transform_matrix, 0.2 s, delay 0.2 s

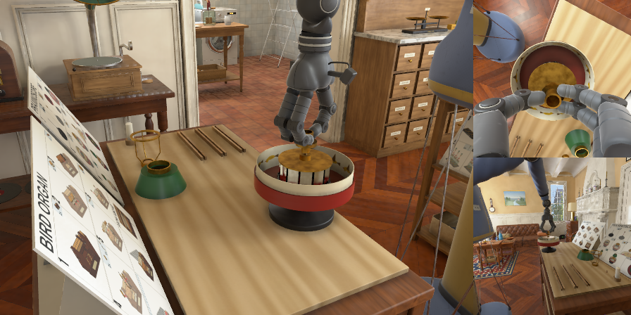R 687 71 188, 0 0 -100, 90 44 0, 17, tips 0 -21 158, 15 17 160, -15 19 160. Camera 1069 731 493, -30 -86 -42, -94 33 0
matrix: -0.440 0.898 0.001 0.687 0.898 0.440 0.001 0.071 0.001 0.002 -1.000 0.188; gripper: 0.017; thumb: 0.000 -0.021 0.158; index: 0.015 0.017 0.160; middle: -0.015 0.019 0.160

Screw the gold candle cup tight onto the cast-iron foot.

matrix: -0.443 0.896 0.000 0.688 0.896 0.443 0.000 0.070 0.000 0.000 -1.000 0.188; gripper: 0.026; thumb: 0.000 -0.025 0.158; index: 0.015 0.021 0.160; middle: -0.015 0.023 0.160
